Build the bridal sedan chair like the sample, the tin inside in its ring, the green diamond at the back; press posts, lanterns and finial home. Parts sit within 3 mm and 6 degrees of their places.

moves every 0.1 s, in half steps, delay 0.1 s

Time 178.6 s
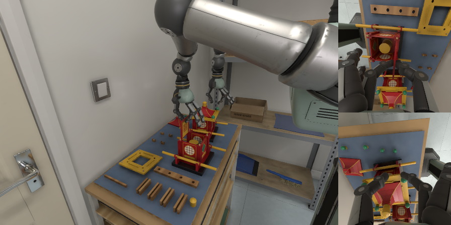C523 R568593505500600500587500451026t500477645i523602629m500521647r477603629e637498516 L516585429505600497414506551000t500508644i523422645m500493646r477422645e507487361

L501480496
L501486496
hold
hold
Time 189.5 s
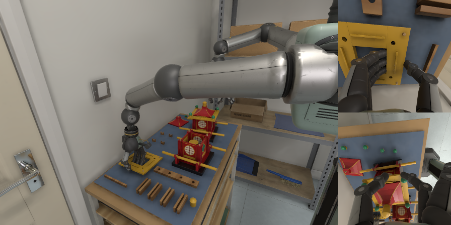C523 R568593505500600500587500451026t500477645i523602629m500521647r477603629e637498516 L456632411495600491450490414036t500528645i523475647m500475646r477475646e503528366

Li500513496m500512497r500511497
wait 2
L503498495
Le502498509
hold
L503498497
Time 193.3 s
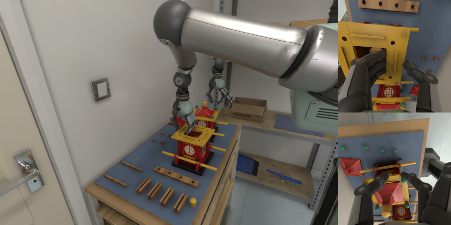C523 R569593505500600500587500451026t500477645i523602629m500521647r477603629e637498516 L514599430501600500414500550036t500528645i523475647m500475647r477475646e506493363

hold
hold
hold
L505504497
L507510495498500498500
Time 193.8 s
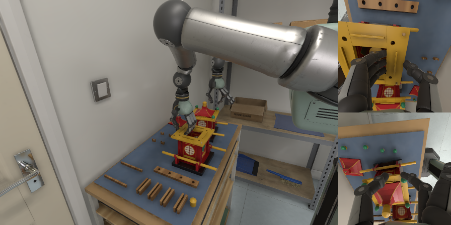C523 R568593505500600500587500451026t500477645i523602629m500521647r477603629e637498516 L514599430501600500414500550036t500528645i523475647m500475647r477475646e506493363

L505510495
L501508496
L500510498
L501510496
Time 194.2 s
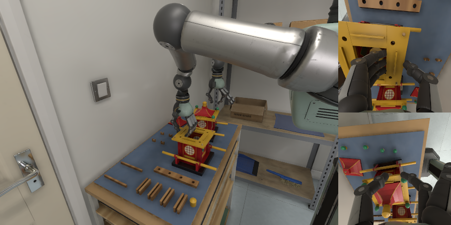C523 R568593505500600500587500451026t500477645i523602629m500521647r477603629e637498516 L515601430502600499414502550036t500528645i523475647m500475647r477475646e506495364

L501508496
L501506496
L500504498
hold
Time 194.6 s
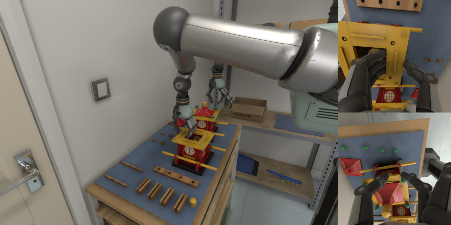C523 R568593505500600500587500451026t500477645i523602629m500521647r477603629e637498516 L515603430502600499414502550036t500528645i523475647m500475647r477475646e505496364

hold
L500500498t500489497i500506498m500506498r500506498
L500498498t500500501i500501500m500501500r500501500
Lt500501500i500499500m500499500r500499500
hold
Lt500500499i500499500m500499500r500499500
Lt500501500i500499500m500499500r500499500
Lt500505500i500495500m500495500r500495500
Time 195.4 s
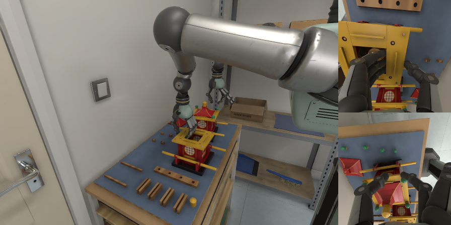C523 R568593505500600500587500451026t500477645i523602629m500521647r477603629e637498516 L515603430502600499414502550040t500530645i523473647m500473647r477473647e505496364

Lt500506500i500494500m500494500r500495500
Lt500504500m500496500
Rt500499500m500501500 L501496496t500501500m500498500
R497506503t500496500m500504500 L501486496i500499500
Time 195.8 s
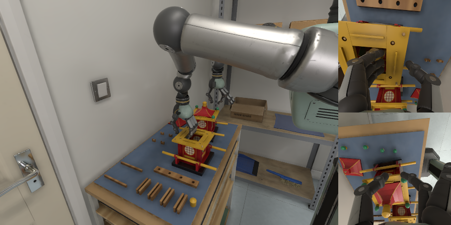C523 R568593505500600500587500451026t500477645i523602629m500521647r477603629e637498516 L515603430502600499414502550049t500535645i523468647m500468647r477468647e505496364

R493516515t500492500m500508500 L501472494
R487532528t500491500m500508500 L499458477
R481548537500500498500m500506500 L499450452
R478562542498500498500 L497456425e487466431
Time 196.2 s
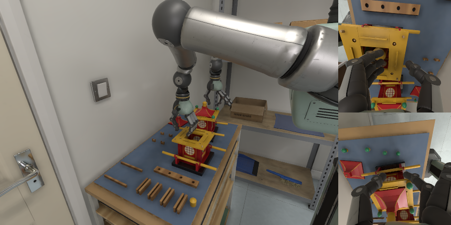C523 R567597509500600500587500451038t500472645i523602629m500527647r477603629e635500516 L514598428501600499414502550049t500534645i523467647m500468647r477468647e505493361

R478574542 L495466406e485470414
R482574535500500498500e459542501 L494476400500498500500e486480409
R488570524e465548500 L495484398e491488408
R495556513 L495490396500500502500
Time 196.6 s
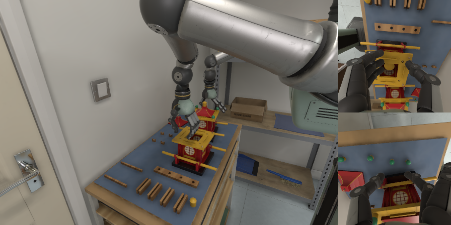C523 R562615519503600498587496451045t500468645i523602629m500530647r477603629e626507517 L513590408501600500413501550049t500534645i523467647m500468647r477468647e502486343

R499536506 L495496396
R500516500 L495504405
L495512417
L496518437
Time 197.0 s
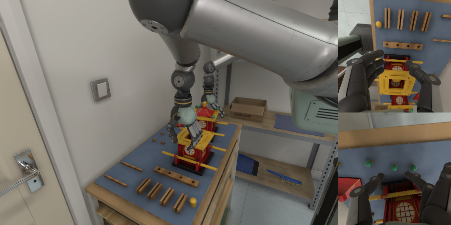C523 R561622520503600499587497450045t500468645i523602629m500530647r477603629e623512517 L511590387500600500413500550049t500534645i523467647m500468647r477468647e502487321

R500498498 L498520463
L500514484
hold
L502500498
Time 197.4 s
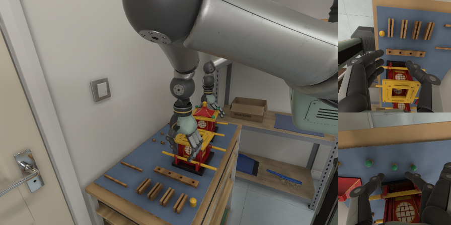C523 R561622520503600499587497450045t500468645i523602629m500530647r477603629e623512517 L511593380500600500413500550049t500534645i523467647m500468647r477468647e502490313

hold
hold
hold
R500510498t500503500m500497500
R501524496t500506500m500495500
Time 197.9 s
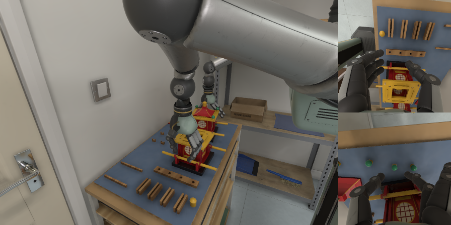C523 R561622520503600499587497450045t500468645i523602629m500530647r477603629e623512517 L511593379500600500413500550049t500534645i523467647m500468647r477468647e502490313

R503534497500502500500m500495500
R502536498t500506500m500495500
R502534498500500500500t500506500m500495500
R500524498t500506500m500495500
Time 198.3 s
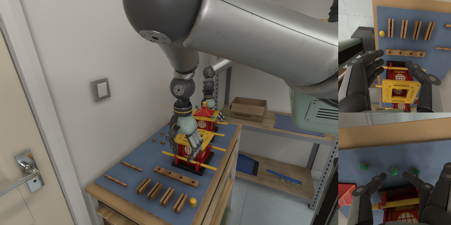C523 R561630520503600499586497450033t500474645i523602629m500525647r477603629e621516516 L511593380500600500413500550049t500534645i523467647m500468647r477468647e502490313

R502512498t500506500m500495500
Rt500506500m500495500
R501498496t500506500m500495500
Rt500506500m500495500
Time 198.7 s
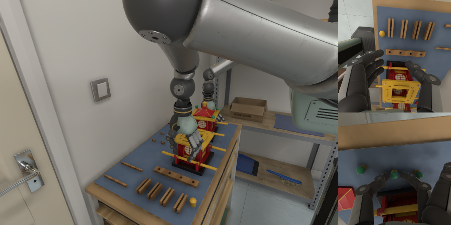C523 R561633520503600499587497450021t500480645i523602629m500519647r477603629e620518516 L511593380500600500413500550049t500534645i523467647m500468647r477468647e502490313

Rt500506500m500495500
Rt500501500m500499500
Rt500506497i500499501m500490496r500498502
Rt500511495i500496503m500481492r500494505
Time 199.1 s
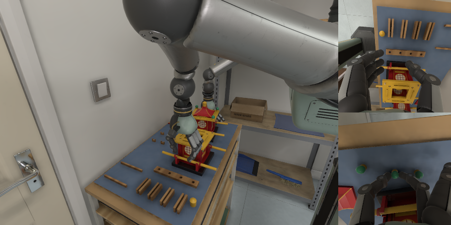C523 R561633520503600499587497450016t500484646i523602629m500517647r477603629e620518516 L511593380500600500413500550049t500534645i523467647m500468647r477468647e502490313

Rt500516492i500494505m500476488
Rt500515493i500494505r500494505
Rt500515493i500494505m500476489r500494505
Ri500494505r500494505
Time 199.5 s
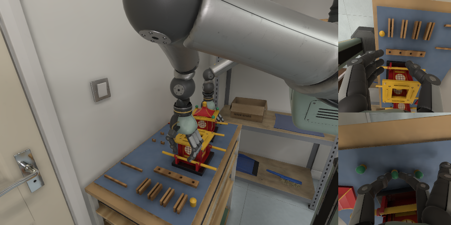C523 R561633519503600499587497450012t500485644i523597634m500515646r477596634e620518516 L511593380500600500413500550049t500534645i523467647m500468647r477468647e502490313

R502496498i500493505r500493505
R502482498
R500464498
R500438498r500498501
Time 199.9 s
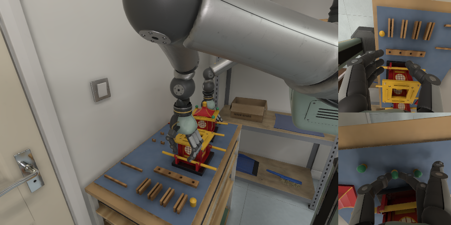C523 R561630519503600499587497450012t500485644i523587641m500515646r477589640e621517516 L511593380500600500413500550049t500534645i523467647m500468647r477468647e502490313

R502418498r500497502
R502402498e516454500
R502396498e513452497
R501394496e510452494
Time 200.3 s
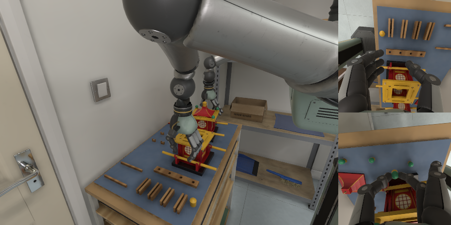C523 R561612520502600499587497450012t500485644i523586642m500515646r477587642e626509517 L511593380500600500413500550049t500534645i523467647m500468647r477468647e502490313

R499396494
R490400479t500515494r500501499
R482406463498496498500e481444483
R472418444498490498500e467430474
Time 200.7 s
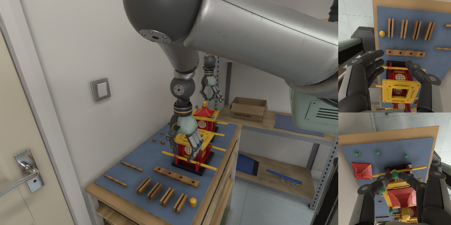C523 R560590517502600499587497450012t500485644i523586642m500515646r477586642e629499516 L511593380500600500413500550049t500534645i523467647m500468647r477468647e502490313

R463430430500486500500r500498501e460434470
R459444419500480500500e453450471
R454454414500472500500r500496502e446458469
R452464413500470500500e442454460
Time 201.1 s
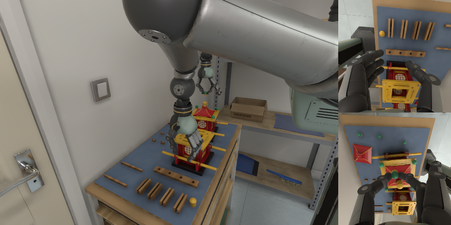C523 R551576502503600499592497462012t500485644i523586642m500515646r477585642e622486510 L511593379500600500413500550049t500534645i523467647m500468647r477468647e502490313

R453468411500470500500e440458457
R453476409500470500500r500497501e438472459
R451482409498470502500e436480459
R452486407498470500500r500497501
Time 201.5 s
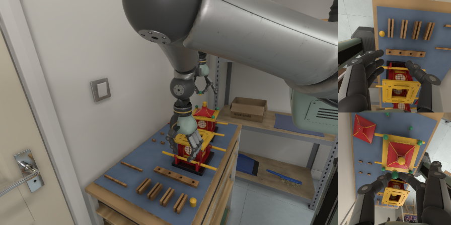C523 R542570485503600500598497481012t500485644i523586642m500515646r477582643e609477501 L511593379500600500413500550049t500534645i523467647m500468647r477468647e502490313

R450488406500470500500r500497501
R450496406500470502500
R451500409500470502500
R451504409500470500500
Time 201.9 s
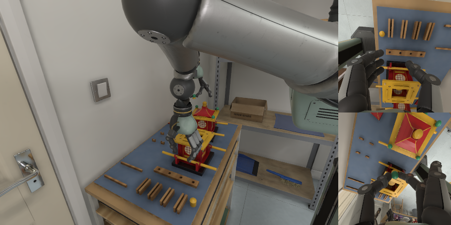C523 R529568462503600500600497507012t500485644i523586642m500515646r477578645e595474491 L511593379500600500413500550049t500534645i523467647m500468647r477468647e502490313

R453508409500470500500
R453514409498470500500e438506430
R453520411498470502500e441508427
R452528413500470502500
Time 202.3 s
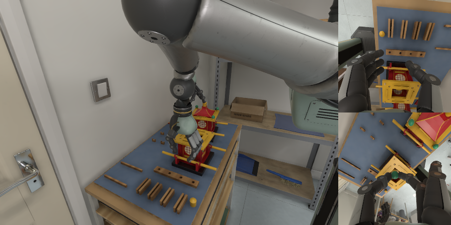C523 R518571442504600500595496530012t500485644i523586642m500515646r477578645e581475476 L511594379500600500413500550049t500534645i523467647m500468647r477468647e502490313

R456534416500474502500
R459548421500478502500e442546433
R462558432500484502500
R473568447500490502500
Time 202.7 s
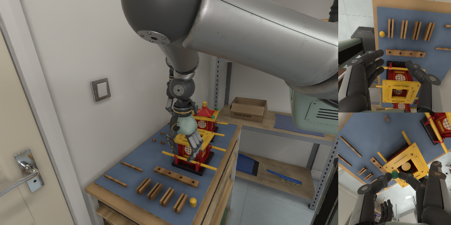C523 R507580424503600501588497547012t500485644i523586642m500515646r477578645e568480461 L511593379500600500413500550049t500534645i523467647m500468647r477468647e502490313

R483568465
R492556482
R499538496
R504518501
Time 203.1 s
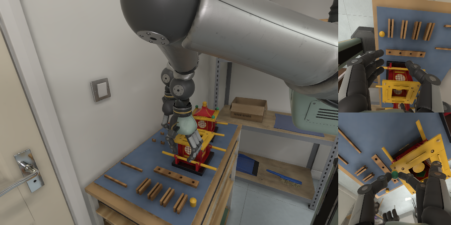C523 R503594417503600501587497550012t500485644i523586642m500515646r477578645e561490453 L511593379500600500413500550049t500534645i523467647m500468647r477468647e502490313

R504504501500500500500
hold
hold
hold
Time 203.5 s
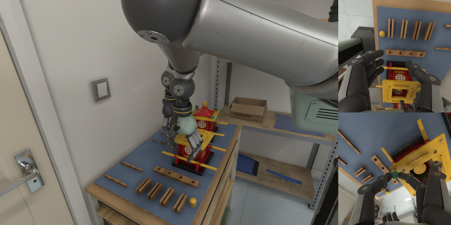C523 R504595417503600501587497550012t500485644i523586642m500515646r477578645e561492452 L511593379500600500413500550049t500534645i523467647m500468647r477468647e502490313

hold
R505500503
R505500505
R505498503
hold
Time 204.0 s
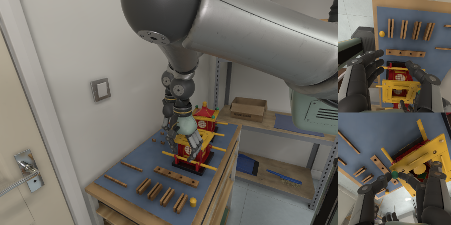C523 R504596417503600501587497550012t500485644i523586642m500515646r477578645e561492453 L511593379500600500413500550049t500534645i523467647m500468647r477468647e502490313

hold
hold
R502502500502500498500
R502506500503500497500
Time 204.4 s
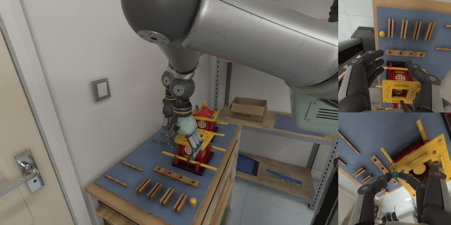C523 R504595417503600501587497550012t500485644i523586642m500515646r477578645e561492453 L511593379500600500413500550049t500534645i523467647m500468647r477468647e502490313

R502508498502500498500
R502506500
R504506501
R504508501
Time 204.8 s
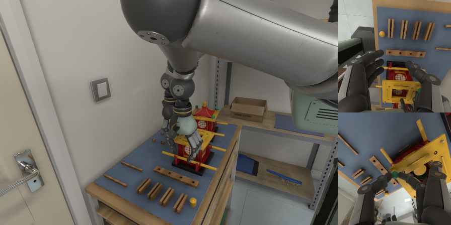C523 R504597417504600503587495550012t500485644i523586642m500515646r477578645e560493451 L511593379500600500413500550049t500534645i523467647m500468647r477468647e502490313

R504508501
R502506500
hold
R504500501
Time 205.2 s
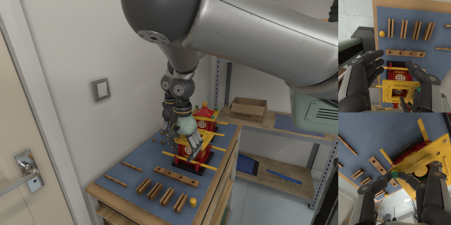C523 R504599417504600503587495550012t500485644i523587642m500515646r477578645e560494451 L511593379500600500413500550049t500534645i523467647m500468647r477468647e502490313

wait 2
Rt500508497i500501499m500487495
Rt500500499i500501500m500499500
Rt500499500m500501500
R502498500i500501499
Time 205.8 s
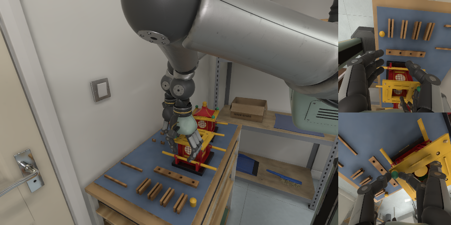C523 R504599417504600503587495550014t500484645i523586642m500516647r477578645e560494451 L511593379500600500413500550049t500534645i523467647m500468647r477468647e502490313

Rt500499500m500500499
Rt500498500m500501500r500502499
Rt500494500m500504500r500503499
R504498501i500509494m500505500r500512494
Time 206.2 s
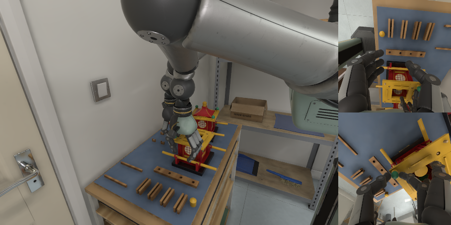C523 R503599417504600503587495550018t500482645i523586642m500518646r477578645e559494451 L511593379500600500413500550049t500534645i523467647m500468647r477468647e502490313

Ri500512491m500503500r500514492
Ri500511492r500514492
Ri500509493r500513491
Ri500506495r500510492
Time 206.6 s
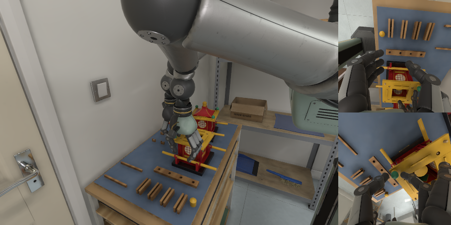C523 R504599417504600503587495550026t500478645i523596635m500521646r477592638e559494451 L511593379500600500413500550049t500534645i523467647m500468647r477468647e502490313

hold
Rr500504496
Ri500503497
Rr500504496 Lt500502501i500496501m500498501r500496501
Lt500512503i500484501m500488502r500483502
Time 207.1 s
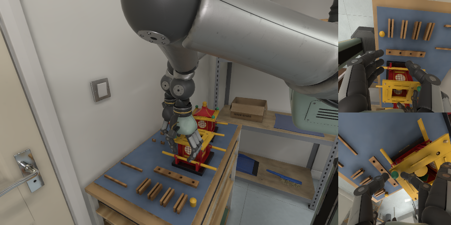C523 R504599417504600503587495550026t500477645i523600632m500521646r477599633e559494451 L511593379500600500413500550049t500534645i523467647m500468647r477468647e502490313

Lt500523504i500458498m500473503r500457498
Lt500533501i500442487m500465500r500442487
Rr500504496 Lt500530498i500449481m500470497r500449481
Li500475488r500475487
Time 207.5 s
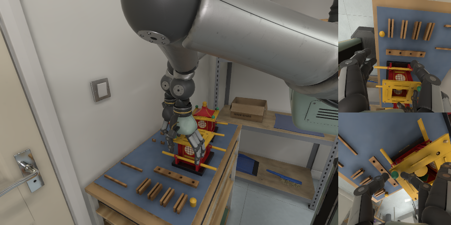C523 R504599417504600503587495550026t500477645i523600631m500521646r477598633e559494451 L511593379500600500413500550093t500554649i523429647m500443650r477429647e502490313

Lt500512497i500488492r500489492
Rr500504496 Li500494495r500494495
Li500495496r500496497
R503490503t500496500m500504500 Lt500498499m500503500r500496497
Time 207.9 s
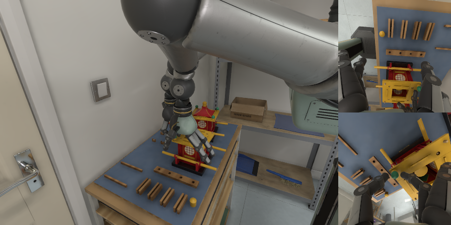C523 R504599417504600503587495550026t500477645i523600631m500521646r477598633e559494451 L511593379500600500413500550126t500574646i523399631m500427647r477401632e502490313

R505476503t500493500m500507500r500506494 Lt500494499m500507500
R513460513t500491500m500509500 Lt500491499m500510500
R528450531r500504496 Lt500490499m500510499
R541448553500504500500r500504496 Lt500491500m500510500
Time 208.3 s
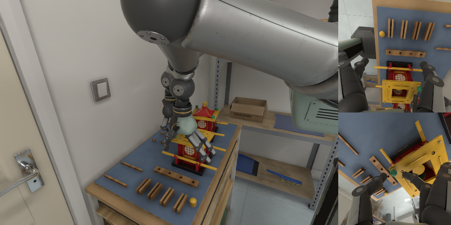C523 R504594418504600503587495550037t500472645i523600631m500527647r477599633e561491452 L510594379500600500413500550118t500569645i523398629m500434647r477397629e502490313

R554450570498508500500 Lt500492500m500510500
R560452577498512500500r500504496 Lt500493500m500511500
R564458580498518502500 Lt500494500m500511500
R562464580496522501500 Lt500493500m500511500
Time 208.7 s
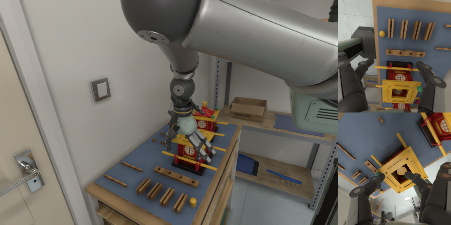C523 R515584432504600502589496545045t500468645i523600631m500530647r477598633e571483468 L511593379500600500413500550095t500559645i523397629m500446647r477397629e502490313

R564468580494526501500e572482580 Lt500493499m500511500
R565470585496528501500r500504496 Lt500492499m500512500
R567474585496528501500 Lt500491500m500512500
R565480585494528501500 Lt500491500m500512500
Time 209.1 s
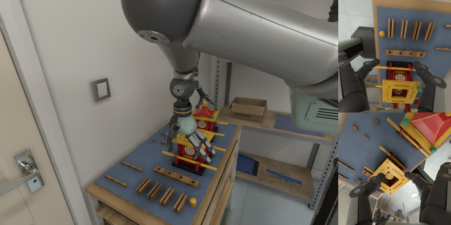C523 R528576450502600498596499527045t500468645i523600631m500531647r477598633e587478487 L511593379500600500413500550075t500551645i523397629m500460647r477397629e502490313

R565486585494528501500r500506494 Lt500491500m500512500
R567492585496528499500 Lt500491500m500512500
R566496587496528499500r500504496e586512546 Lt500491500m500512500
R565502585494528499500r500504496e585518542 Lt500490500m500511500
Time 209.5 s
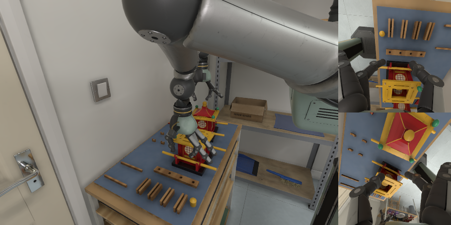C523 R542573469500600494600500506045t500468645i523600631m500531647r477599633e607480502 L511593379500600500413500550051t500542645i523397629m500474647r477397629e502490313

R567512585494528499500e583526540 Lt500489500m500506500
R565522585494528499500r500504496e578534534 Lt500488500m500505500
R562532580494528499500e571538529 Lt500488500
R556544577496528499500 Lt500487500
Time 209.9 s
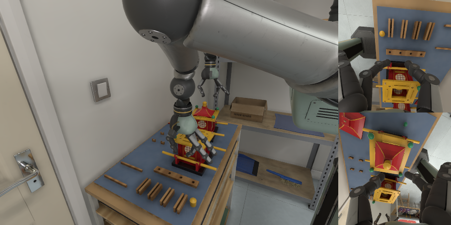C523 R556576488499599489599499485045t500468645i523600631m500531647r477598633e627486511 L511593379500600500413500550030t500531645i523397629m500483647r477397629e502490313

R553556572496528499500 Lt500498499m500504499
R547568562494528499500r500504496 Lt500493497i500502502m500513495r500503503
R541578553495526497500 Lt500497500i500500499m500499500r500500501
R533588543497522497500 Lt500496501m500496501
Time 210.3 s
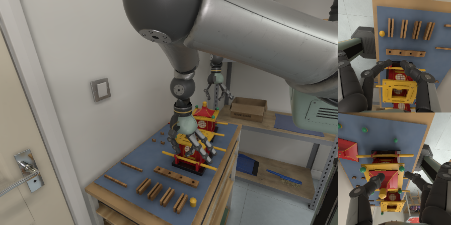C523 R567588503497599485593497464045t500468645i523600631m500531647r477598633e640496516 L511593380500600500413500550016t500522644i523398629m500489646r477398629e502490313

R525596533498516500500e512560511 Li500499499
R518596521498512500500r500506494e502566511 Lt500498499m500502499e501496504
R511590513e494560509 Lt500498500m500499500
R507574506r500504496e488542506 Li500496496r500498498
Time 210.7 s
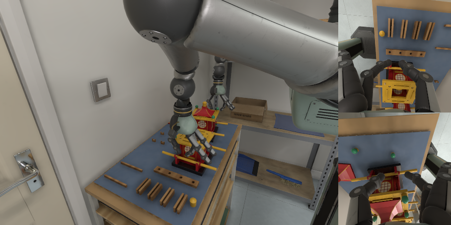C523 R573609511497598482588494452045t500468645i523600631m500531647r477598633e643509518 L511593380500600500413500550015t500518645i523400632m500486646r477399631e502490313

R504554501r500504496 Li500497497
R500528498 Li500497497
R501508496r500504496 Li500498498
hold
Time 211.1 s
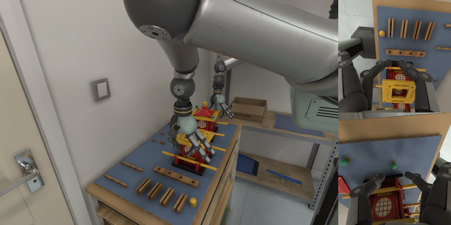C523 R574622512497598482587494452045t500468645i523600631m500531647r477598633e641515519 L511593380500600500413500550014t500517645i523400631m500486646r477399631e502489314

R500498498500502500500
hold
R500498498r500504496
hold
